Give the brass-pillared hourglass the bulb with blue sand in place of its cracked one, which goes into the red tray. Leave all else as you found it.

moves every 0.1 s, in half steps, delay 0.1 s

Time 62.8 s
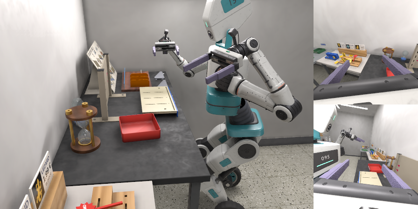C525 R514595636503507400400503497128e561645717 L535576482416529455452496587128e633616491

hold
R500496500 L500496500
R500488500e500488500 L500488500e500488500
R500478500e500476500 L500478500e500478500
R500466500e500466500 L500468500e500468500
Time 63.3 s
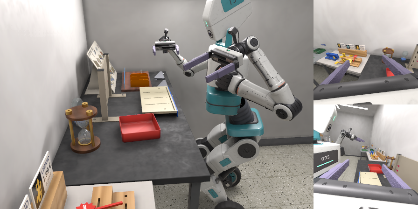C525 R514592636503507400400503497128e561644717 L535574482416529455452496587128e633614491

R500458500e498460500 L500458500e500458498
R500452500e496456500 L500450500e498450498
R500454500e496456500 L500452500e498452498
R500460500e500460500 L500462500e500462500
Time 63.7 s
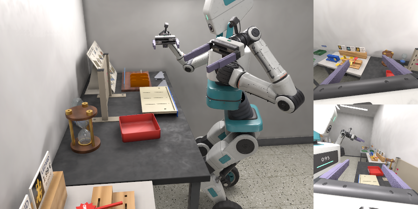C525 R514583637503507400400503497128e561636717 L535564482416529455452496587128e633605491

R500464500e502462500 L500464500e500464502
R500462500e502462500 L500460500e500462502
R500458500e500460500 L500458500e500458500
R500458500e500460500 L500458500e500458500
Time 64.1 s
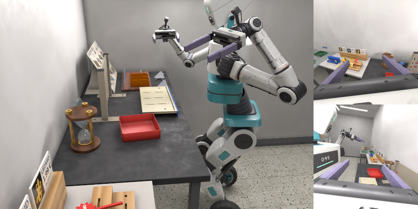C525 R514574637503507400400503497128e561627717 L535556482416529455452496587128e633596491

R500458500e500458500 L500458500e500458500
R500458500e500458500 L500458500e500460500
R500460500e500460500 L500460500e500460500
R500464500e502462500 L500464500e500464500
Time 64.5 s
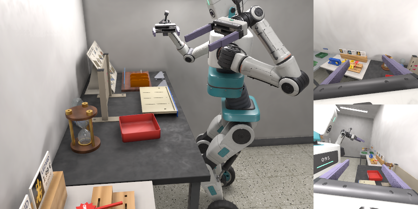C525 R514565636503507400400503497128e560617717 L535546482416529455452496587128e633587491

R500462500e502460500 L500462500e500462500
R500458500e500458500 L500458500e500458500
R500458500e500460500 L500458500e500458500
R500460500e500460500 L500460500e500460500
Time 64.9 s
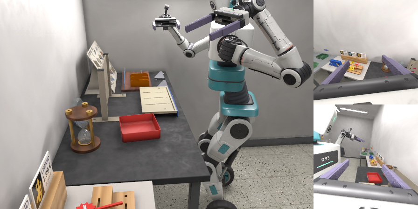C525 R514556636503507400400503497128e561608717 L535538482416529455452496587128e633578491

R500462500e502462500 L500462500e500464502
R500470500e506466500 L500470500e502470504
R500480500e506476500 L500480500e502480504
hold
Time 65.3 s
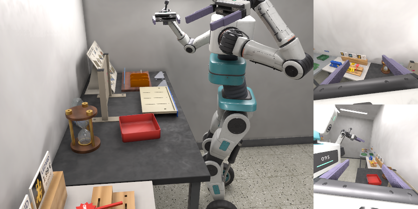C525 R514548636503507400400503497128e561600717 L535530482416529455452496587128e633570491

R500498500
hold
hold
hold
hold
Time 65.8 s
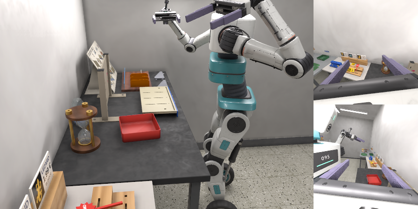C525 R514548636503507400400503497128e561599717 L535530482416529455452496587128e633569491

B500500503
B500500509
B500500516
B500500522
B500500529
